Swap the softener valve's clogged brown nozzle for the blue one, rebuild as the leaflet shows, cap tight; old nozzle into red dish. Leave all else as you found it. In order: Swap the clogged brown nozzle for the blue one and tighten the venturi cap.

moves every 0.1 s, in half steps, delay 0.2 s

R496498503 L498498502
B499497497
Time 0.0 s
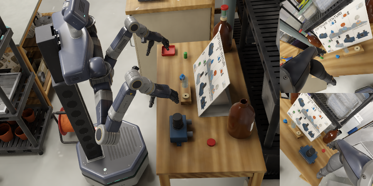C548 R495790493500600500596500528096t515488623i521606624m504606625r487607622l472604602e430798458 L492799594500600500404500472096t515512623i521394624m504394625r487393622l472396602e416800563

R498498500 B497489490
B493479480
B489469470
L495498491 B485460461
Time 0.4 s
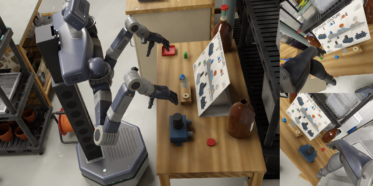C548 R492789486500600500597500525096t515488623i521606624m504606625r487607622l472604602e426798452 L492799588500600499403499475096t515512623i521394624m504394625r487393622l472396602e416799557

B483453455
B481449450
B480446447
B480445447
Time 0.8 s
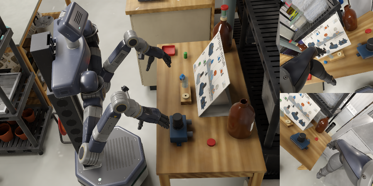C548 R480790456500600500599500514096t515488623i521606624m504606625r487607622l472604602e413798434 L491799557500600500401500486096t515512623i521394624m504394625r487393622l472396602e413800540

B480447448
B481450451
B483455456
B487462463
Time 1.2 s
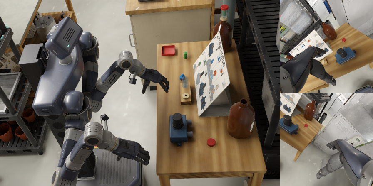C548 R457790417500600501600500498096t515488623i521606624m504606625r487607622l472604602e388798406 L485799515500600500400500502096t515512623i521394624m504394625r487393622l472396602e405800511

B490471472
B494481481
B497492491
hold
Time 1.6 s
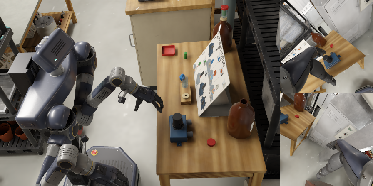C548 R439790395500600501599500488096t515488623i521606624m504606625r487607622l472604602e368797389 L476799489500600501401500512096t515512623i521394624m504394625r487393622l472396602e396800492

hold
hold
hold
hold
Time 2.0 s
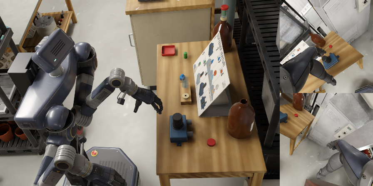C548 R438789394500600500599500487096t515488623i521606624m504606625r487607622l472604602e365797387 L476799489500600500401500513096t515512623i521394624m504394625r487393622l472396602e395799489

hold
hold
hold
R499498504
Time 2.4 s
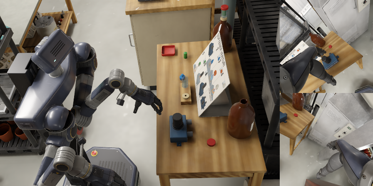C548 R438790393500600501599500487096t515488623i521606624m504606625r487607622l472604602e365798387 L476799488500600500401500513096t515512623i521394624m504394625r487393622l472396602e395800489

hold
hold
Li501500500r500516501l500505502
R498498502 Li502500500m501500500r500544493l502529507
Li502500500m502500500r502562465l506557491
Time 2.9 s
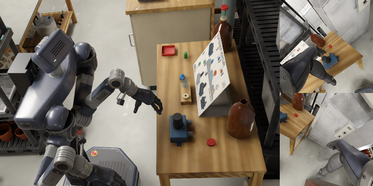C548 R438790394500600501599500487096t515488623i521606624m504606625r487607622l472604602e365798387 L476799488500600500401500513096t515512623i521394624m504394625r487394622l472396602e395800489

Lr503547448l507557463
Lr502518458l504531455
Lr501503482l501507468
Ll500500490
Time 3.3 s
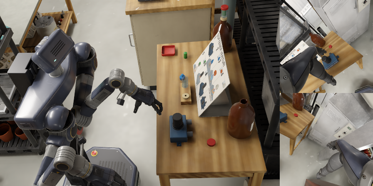C548 R438790394500600501599500487096t515488623i521606624m504606625r487607622l472604602e365798387 L476799488500600500401500513096t515512623i523394624m506394625r490460579l479460581e395800489

Lr500500496l501500495
hold
Ri501500500m501500500r500484501l500495502 Lr500500498l500500498
Ri502500500r500456492l502471507 Lr500500499
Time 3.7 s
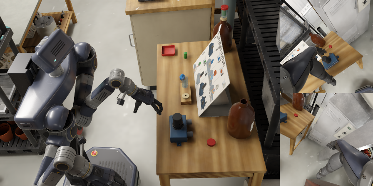C548 R438790394500600501599500487096t515488623i521606624m504606625r487607622l472604602e365798387 L476799488500600500401500513096t515512623i523394624m506394625r490460568l479461561e395800489

Ri502500500m502500500r502439465l506443491
Rr503454448l507443463
Rr502480459l505468453 Ll500499500
Rl501494470
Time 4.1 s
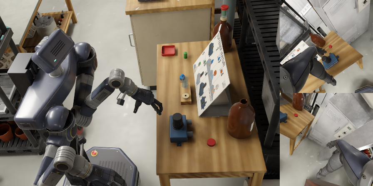C548 R438790394500600501599500487096t515488623i523605624m506606625r489549599l476556602e365798387 L476799488500600500401500513096t515512623i523394624m506394625r490460566l478462559e395800489

Rl500500491
Rt500502501i500496501m500498500r500501496l500501496 Lt500498501i500504501m500502500
R505502507500498500500t500511501i500486501m500489500l500500497 L503502506500510500500t500490501i500514501m500511500
R512508516500494500500t500511501i501486501m500488500 L511508508500522500500t500489501i501514501m500512500
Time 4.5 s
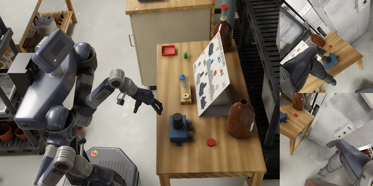C548 R438790394500600501599500487096t515488623i523605624m506606625r490539570l479538563e365798387 L476799488500600500401500513096t515512623i523395624m506394625r490460566l478461559e395800489

R529520532500488500500t500513500i501489500m500488500r500500499 L525518517500544500500t500487501i501511500m500512500
R545530546500482500500t500512500i500489500m500488500 L538528525500566500500t500489500i500504500m500510500
R556536554500478500500t500513500i500489500m500488500 L549536529498582500500t500495500i500504500m500505500
R563538560500474498500t500507500i500496500m500489500 L553538531498590500500i500499500m501500500e598470506
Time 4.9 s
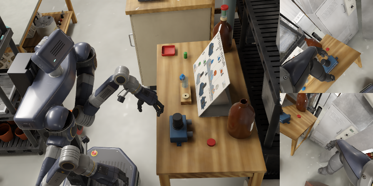C548 R443793398500600501600500493074t515502624i524589626m506592625r490540566l478539560e367799387 L480802490500600501407499537075t515499625i524411626m506408625r490460566l478461559e398799489

R564540561500474498500t500505500i500496500m500495500 L555540532500594500500t500496500i500503500m500502500r500500499e598442508
R562542562500474500500t500504500m500496500 L553540533500596500500t500499500i500501500m500502500e597410514
R561542560500474500500t500503500m500499500 L551538531498596500500t500496500e603400527
R562540562500474498500t500501500m500499500 L551538531498596498500t499500500m500501500e608406549
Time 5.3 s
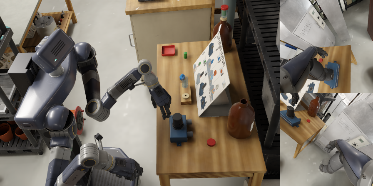C548 R457802410500600501599500512053t515512624i524580626m506581625r490540566l478539560e378804387 L492811496499600501451498587066t515493624i524413626m506412625r490460566l478461559e417791490

R564540561500474498500t500501500 L551538529498596498500r500500501e607424565
R564540561500474498500e556510510 L548538527498596498500t500501500e600444578
R562542562500476498500e554510512 L540536525498590498500e590470580
R561540560500476498500 L533532519500582498500e575504574
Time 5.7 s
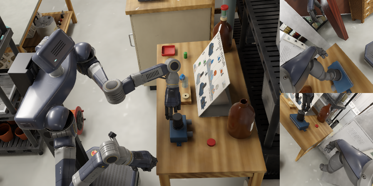C548 R471811423499600500595501532050t515514624i524579626m506579625r490540566l478539560e391807388 L504820502499600500521500598064t515492625i524413626m506413625r490460566l478461559e440772499

R559538556500476498500 L522524515500562498500e555524557
R554536553500478498500 L514518510500540500500e534526541
R538526541500484498500 L505508505500520500500e522516525
R524514527500490498500 Le510506511
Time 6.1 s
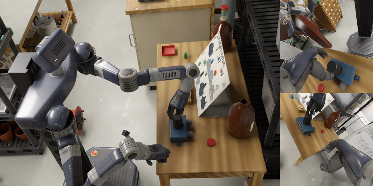C548 R485820436499600500587500549049t515515624i524579626m506579625r490540566l478539560e403809391 L511826506500600500568500573065t515493624i524413626m506413625r490460566l478461560e456770515

R510506513500494498500
hold
R498498502500500500500
L498500502
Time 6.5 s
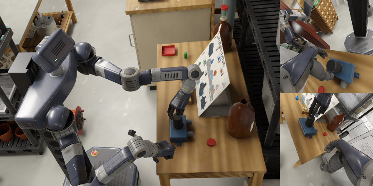C548 R490824440500600500583500555049t515515624i524579626m506579625r490540566l478539560e410809393 L511827506500600500572500569065t515493624i524413626m506413625r490460566l478461560e459772517

hold
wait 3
L496498503
R496498503
L496498503
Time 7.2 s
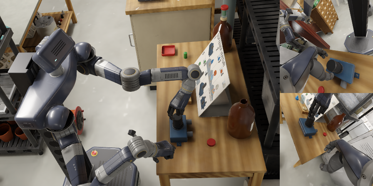C548 R490823440500600500584500555049t515515624i524579626m506579625r490540566l478539560e410809393 L511827506500600500572500569065t515493624i524413626m506413625r490460566l478461560e459772517

hold
hold
L496510503
L496524501
L496538501
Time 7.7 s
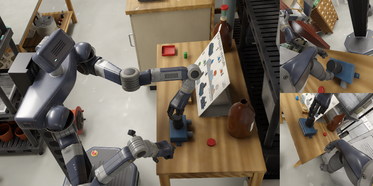C548 R490823440500600500584500555049t515515624i524579626m506579625r490540566l478539560e410810393 L511827506500600500572500569065t515493624i524413626m506413625r490460566l478461560e458772517

L498546500
L498538500498502498500
L496526503
L496512503
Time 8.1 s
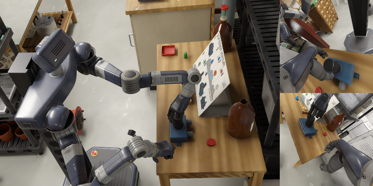C548 R490823440500600500584500555049t515515624i524579626m506579625r490540566l478539560e410810393 L511835505500600500572500569065t515493624i524413626m506413625r490460566l478461560e458776517

hold
L498500502
Lt500496500i500504500m500505500
hold
Lt500496500i500504500m500505500
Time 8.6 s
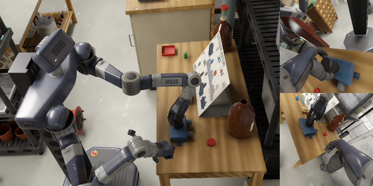C548 R490823440500600500584500555049t515515624i524579626m506579625r490540566l478539560e410810393 L511838505500600500573500569065t515493625i524413626m506413625r490460566l478461560e458778516

Lt500496500i500505500m500505500
Lt500496500m500505500
Lt500496500i500505500m500505500
Lt500496500i500505500m500505500
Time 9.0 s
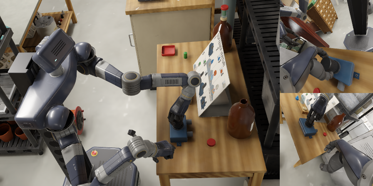C548 R490823440500600500584500555049t515515624i524579626m506579625r490540566l478539560e410810393 L511839505500600500573500569054t515488625i524419626m506420625r490460566l478461560e459778516

Lt500496500i500506500m500501500
Lt500496500i500506500
Lt500493499i499504499m500504499r500500499
Lt501479496i499510498m500512497r500500497l501500498
Lt503466490i498517496m500518494
Lt503464489i498518496m500519494r500500497l501500497
Lt503463488i498520495m499520493r500500497
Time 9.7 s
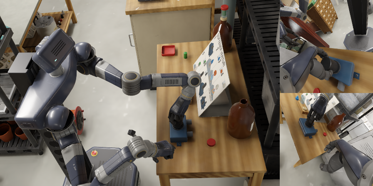C548 R490823440500600500584500555049t515515624i524579626m506579625r490540566l478539560e410810393 L511839505500600500573500569043t515482624i524425626m506424625r490460565l479460558e458778516

Lr500500497l501500498
Lr500500497l500500498
Li497520495r500500497l500500498
L498498502500474500500e491486491
L498498502500432500500r500499497l500499498
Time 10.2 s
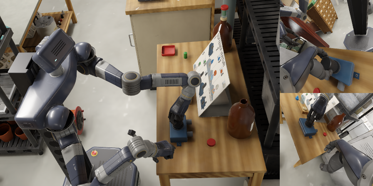C548 R490823440500600500584500555049t515515624i524579626m506579625r490540566l478539560e410809393 L511839505500600500573500569041t515481624i525426626m505425625r490460560l479460555e459778516

L498498500500402500500
R498498502 L500496500500392500500t509464488m500521493l500499498e446472445
L502496500500390498500e437470444
L500498502500390498500t508463488r499499499l500499499e429472446
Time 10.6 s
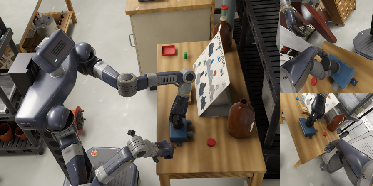C548 R490823440500600500584500555049t515515624i524579626m506579625r490540566l478539560e410810393 L510839506500600500538500593041t511481624i525426625m505425625r490460558l479460553e453775510

L498498502500392500500
L496498503500392500500t503463488m500518494r500498499l500499499e414486450
L496498503502396500500
L496498503502400500500e407526457
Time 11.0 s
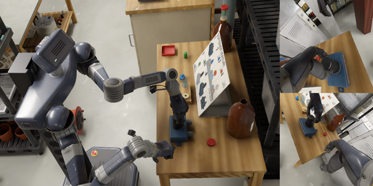C548 R490823440500600500584500555049t515515624i524579626m506579625r490540566l478539560e410809393 L511839505500600499449500586041t517482625i524426626m505426625r490459556l478458551e433768495

L496498503502406500500
L496498503500418500500
L496498503500426500500
Re502500500 L496498503502430500500e458542490
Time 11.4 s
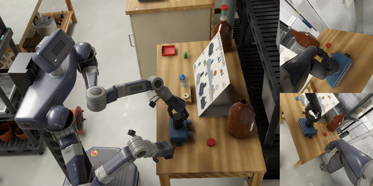C548 R490823440500600500584500555049t515515624i524579626m506579625r490540566l478539560e410809393 L511838505500600500407500536041t516481624i524426626m505426625r490457556l478458551e418771489

L496498503502432500500
L496498503502432500500
L496498503502428500500
L496498503502420502500
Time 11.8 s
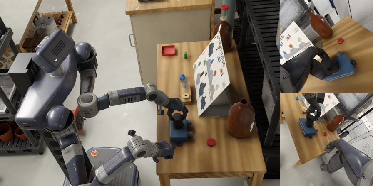C548 R490823440500600500584500555049t515515624i524579626m506579625r490540566l478539560e410809393 L511838505500600499403500477041t516481624i524426626m505426625r490457556l478458551e408782487

L496498503500414502500e540532510
L496498503500406500500
L496498503500396500500e586498522
L496498503500392500500
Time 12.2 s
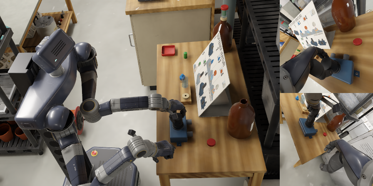C548 R490823440500600500584500555049t515515624i524579626m506579625r490540566l478539560e410809393 L511838505500600500427500432041t516481624i525426626m505426625r490457556l478458551e412789488

L498498502498392500500t501467490i497519495m501517494
L496498503498424500500t500484497i498509498m501508498
L496498503498468500500t501500500i500499500m499500500
L496498503498492500500t501501500i500498500m499498500
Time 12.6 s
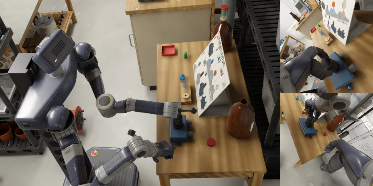C548 R490823440500600500584500555049t515515624i524579626m506579625r490540566l478539560e410810393 L511838505501600500498500400041t516482624i524426626m505426625r490457556l478458551e432788495

Lt501502500i500497500m500497500
Lt500503500i500496500m500496500
L498500502500502502500t500509500i500491500m501491500r500502502l500501501
L498500502500532500500t499506500i499494500m501494500r500502506l501502505e469504482
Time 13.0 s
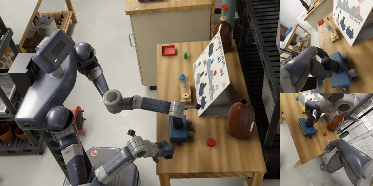C548 R490823440500600500584500555049t515515624i524579626m506579625r490540566l478539560e410810393 L511838505501600500512500401046t516485625i525423626m505423626r490457556l478458551e437787497

L498500502500576500500t499503500r500500505l500502504
L494498501500602500500m501500500r500501503l501502504e390516455
L496496501500610498500t499499500i500501500r500500502l501502503
L498496502502604498500l501501503
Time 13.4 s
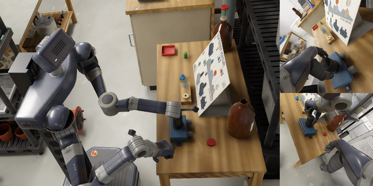C548 R490823441500600500584500555049t515515624i524579626m506579625r490540566l478539560e410809393 L511839505500600499486499401060t516491625i524416626m506416626r490459561l478460555e429788493

L501496504502596498500r500500502e441472484
L499498504500590498500r500500502e460442488
L496498503500582498500l500500501
L496500503502574498500r499500502l500500501e500466498
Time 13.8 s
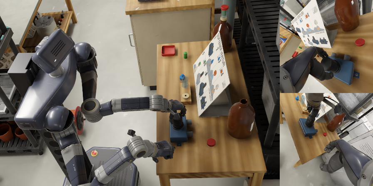C548 R490823440500600500584500555049t515515624i524579626m506579625r490540566l478539560e410809393 L511838505499600499421499439059t515490625i524417626m506416626r491459563l479462558e411787488

L499498504502572498500e512496500
L499498504500574498500
L499498504500574500500r500500501
L498498502500580500500
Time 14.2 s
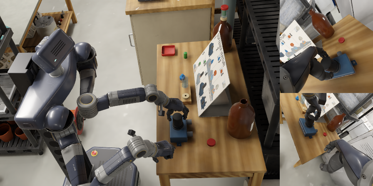C548 R490823440500600500584500555049t515515624i524579626m506579625r490540566l478539560e410809393 L510838505500600500400500492059t515490625i524417626m506416626r490459565l479462559e410779487

L498500502500592500500
L498500502500602498500
L498500502498606500500e597506540
L498500502498608500500e596504549
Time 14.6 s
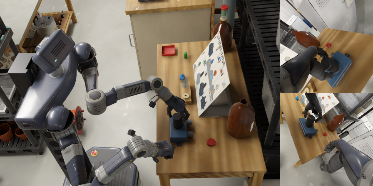C548 R490823440500600500584500555049t515515624i524579626m506579625r490540566l478539560e410810393 L511838505500600501419500559059t515490625i524417626m506416626r490460566l479461559e426776492

L498500502500610500500
L497500505500610502500t500496500i500505500m500505500e585516558
L497498505500608502500
L497500505500608502500t500496500i500505500m500505500e566516563
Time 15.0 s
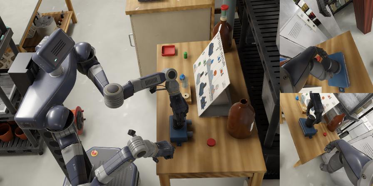C548 R490824441500600500584500555049t515515624i524579626m506579625r490540566l478539560e410809393 L511838505501600500488500599059t515490625i524417626m506417626r490460566l479461559e445778502

L497500505500608502500t500496500i500505500m500506500
L496498503500592500500t500496500i500506500m500506500
L497500505500550500500t500496500i500506500m500506500
Li500503499m500502499
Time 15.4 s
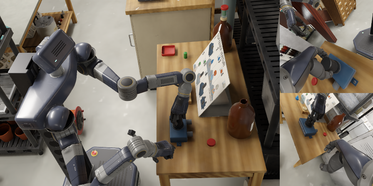C548 R490823440500600500584500555049t515515624i524579626m506579625r490540566l478539560e410810393 L511838505500600500556500583048t515486625i524423626m506423626r490460566l479461559e455781512

L497500505t501482497i499509498m500508497r500500498l500499499
L499500504500480500500t503469492i498515496m500514495r500500497l501500498
L498500502500440500500t504463488i498518495m500518494l501500497e475490469
L498498502500406500500r500500497l501499497
